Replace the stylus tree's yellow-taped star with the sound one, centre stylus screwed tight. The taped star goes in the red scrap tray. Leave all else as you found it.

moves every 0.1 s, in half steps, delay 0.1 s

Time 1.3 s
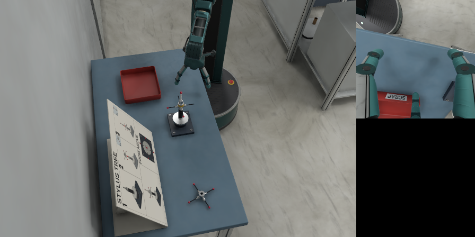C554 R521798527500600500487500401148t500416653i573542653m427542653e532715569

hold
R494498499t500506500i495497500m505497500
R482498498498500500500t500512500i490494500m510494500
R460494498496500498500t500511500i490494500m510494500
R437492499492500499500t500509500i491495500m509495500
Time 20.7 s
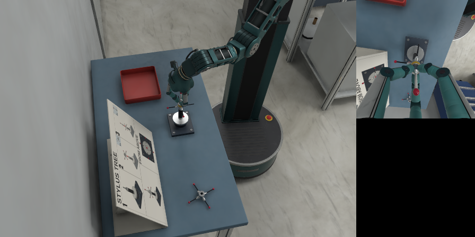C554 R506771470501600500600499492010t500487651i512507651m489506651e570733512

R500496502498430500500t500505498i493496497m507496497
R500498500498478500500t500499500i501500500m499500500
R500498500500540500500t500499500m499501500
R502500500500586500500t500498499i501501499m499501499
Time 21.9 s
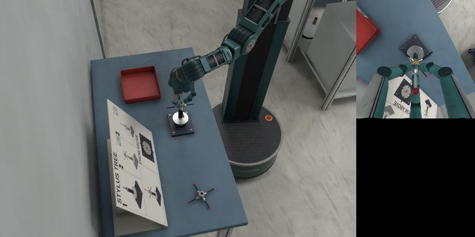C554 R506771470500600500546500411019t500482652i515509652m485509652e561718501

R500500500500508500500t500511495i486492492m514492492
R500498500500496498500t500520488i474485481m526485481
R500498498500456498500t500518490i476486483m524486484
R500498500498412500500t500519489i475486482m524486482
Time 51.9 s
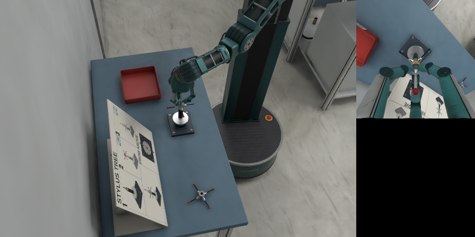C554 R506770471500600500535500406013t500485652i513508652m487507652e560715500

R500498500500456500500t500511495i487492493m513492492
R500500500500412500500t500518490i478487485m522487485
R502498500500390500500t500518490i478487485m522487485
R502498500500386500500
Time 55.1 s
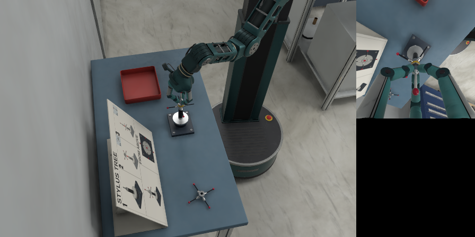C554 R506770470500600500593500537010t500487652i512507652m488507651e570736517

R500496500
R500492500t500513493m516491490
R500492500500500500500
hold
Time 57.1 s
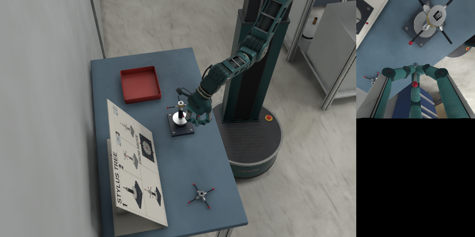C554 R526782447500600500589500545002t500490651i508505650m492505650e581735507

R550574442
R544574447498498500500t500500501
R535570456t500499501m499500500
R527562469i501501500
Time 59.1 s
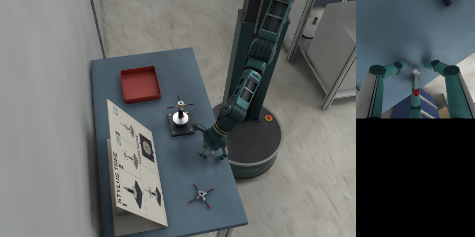C554 R539809432500600500589500546042t500470653i526515652m475514652e582727494

Rt500501500
Ri499500500
hold
hold
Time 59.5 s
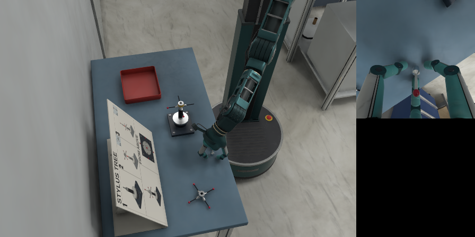C554 R539810432500600500589500546041t500471652i525515652m475514652e582727494

R500486500
R500472500
R500454500
R500440500
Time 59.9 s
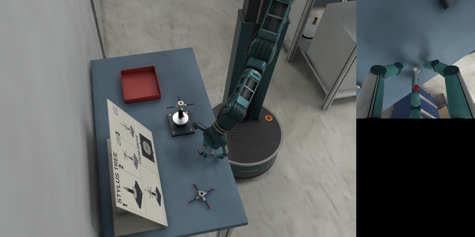C554 R539806432500600500589500546041t500471653i525514652m475514652e584730497

R500432500
R498430502
R487434511502508500500
R474436523502516500500
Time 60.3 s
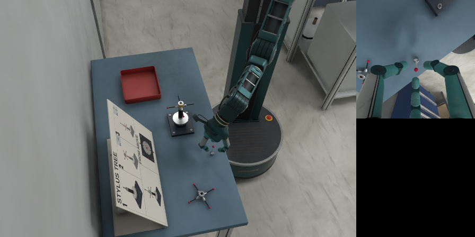C554 R538793432500600499589500546041t500471653i525514652m475514652e584731499

R454438539500524500500
R438442557500528500500
R431448568500530500500
R430454574502530500500
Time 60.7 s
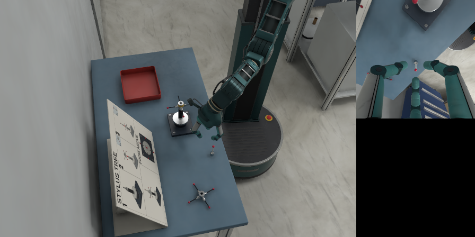C554 R530780440500600499595501531041t500471653i525514652m475514652e581732501

R432460578502530500500
R434464580502528500500
R442470579502526500500
R450478574500524500500
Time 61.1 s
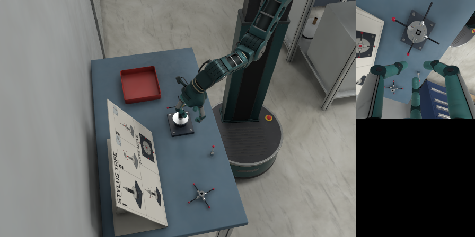C554 R514770458500600500600500508041t500471653i525514652m475514652e573732508

R460490561500520500500
R471500546502516500500
R485518526502510500500
R495534511
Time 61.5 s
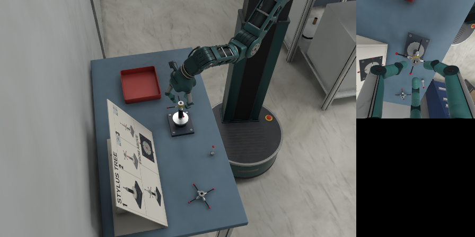C554 R506769470500600500600500494041t500471653i525514652m475514652e570733512

R500534502
R500524500
R500512500
hold
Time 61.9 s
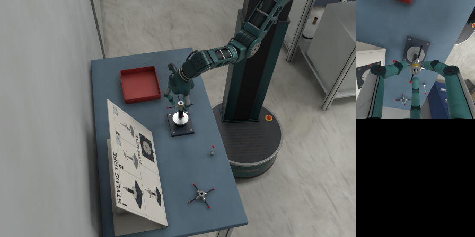C554 R506774470500600500600500493041t500471653i525514652m475514652e570734512

hold
Rt500503500i498499500m502499500
Rt500509500i493496500m507496500
Rt500512500i490494500m510494500
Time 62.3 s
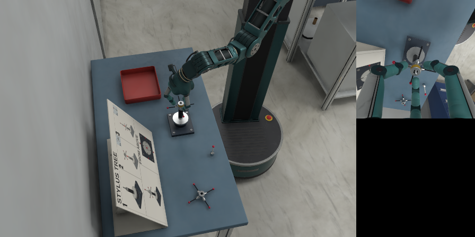C554 R506775471500600500600500494036t500474653i523513652m477513653e571734513

Rt500512500i490494500m511494500
Rt500503499i496498499m504498499
Rt500507496i491495495m509495495
Rt500513493i484491490m516491490
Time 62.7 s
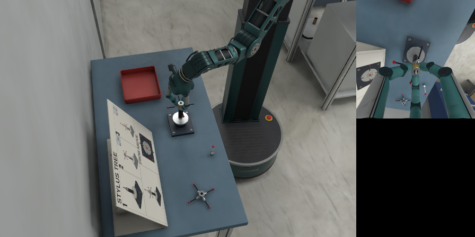C554 R506775471500600500600500494020t500482652i516509652m484509653e571734513

Rt500516492i481489488m519489488
Ri482490489
Rt500514493
Rt500509495i489493494m512493493
hold
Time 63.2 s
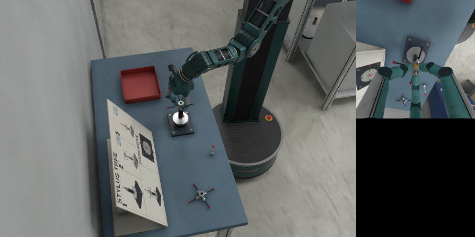C554 R506775471500600500600500494018t500483652i515509651m485509652e571734513

hold
R500486500
R500474500
R500458500
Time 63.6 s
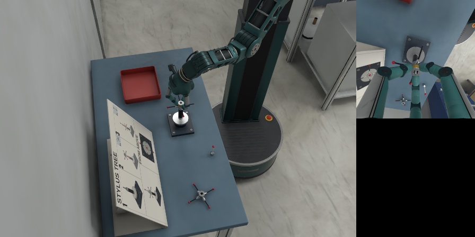C554 R506773470500600500600500494019t500483651i515509651m484509652e570733512

R500450502
R498442504500502500500t500510495i488493493m513492492
R491440513t500512495i486491492m515491492
R476438535500502500500t500513494i484490490m517489490
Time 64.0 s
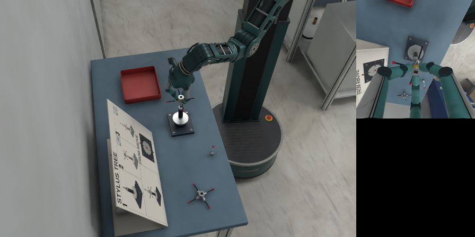C554 R506763471500600500600500493019t500483651i515509651m484509651e568731511

R462440559500504500500t500514493i483490489m518489489
R452444576i483490490m518489489
R447452582500504498500m518489489
R443458585500504498500
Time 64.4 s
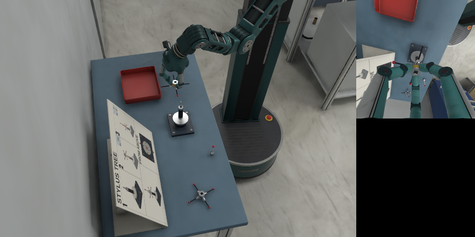C554 R497751484500600500600500491018t500483651i515509651m484509651e560728515

R443460585502504500500
R445462585502504500500
R445464585500504500500t500512495i486492493m515490492
R447464580500504502500t500509496i489493495m512492494
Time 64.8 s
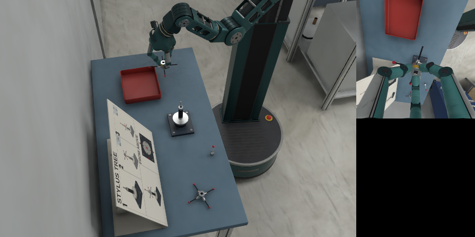C554 R487744499501600500599499488018t500483651i515509651m484509651e553724521

R452466576500504502500i489493494m512492494
R461470563500504500500m512492494
R467476550t500510495i487492493m513491492
R479484530500502502500t500512494i486491492m515490491
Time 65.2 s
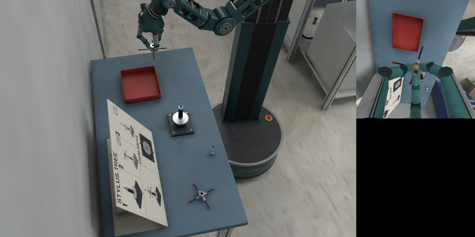C554 R477737515500600500599500485019t500483652i515509652m484509652e545718529

R488490517t500509496i489493494m512492493
R495494507i489493494m512492494
Ri489493494m512492494
Ri489493494m512492494
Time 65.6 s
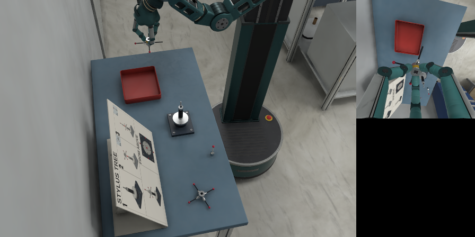C554 R473734520500600500599500484019t500483652i515509652m484509652e542716531

Ri489493494m512491493
Ri489493494m512491493
R500504500i489493494m512491493
R502514500i489493494m512491493e498514500
R502526502i489493494m512491493e498526500
